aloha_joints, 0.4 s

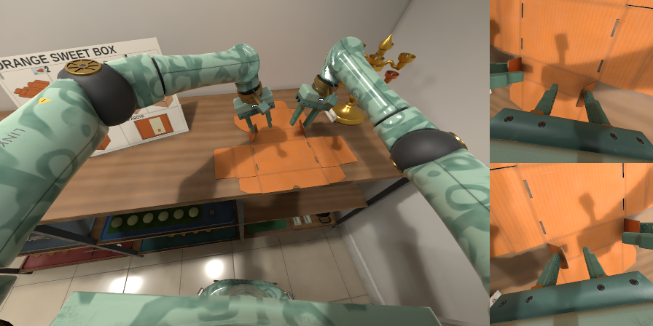R joints 83 19 -48 54 112 -125 61, 652 -175 63, -5 27 -96, -15 95 28, 44. L joints 105 4 -101 57 128 -79 84, 624 -38 66, 6 -29 -95, -18 94 -30, 50. Torso joints 221. Base. Head 2 54. Camera 191 2 445, 59 2 -81, 3 -100 0
[1.832, 0.066, -1.755, 0.999, 2.226, -1.372, 1.460, 0.45, 1.442, 0.329, -0.833, 0.950, 1.960, -2.178, 1.066, 0.40, 0.221, 0.000, 0.000, 0.000, 0.035, 0.942]

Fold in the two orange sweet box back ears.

[1.914, 0.039, -1.793, 0.979, 2.322, -1.573, 1.555, 0.45, 1.479, 0.306, -0.948, 0.919, 1.779, -2.215, 1.072, 0.00, 0.221, 0.000, 0.000, 0.000, 0.033, 0.942]
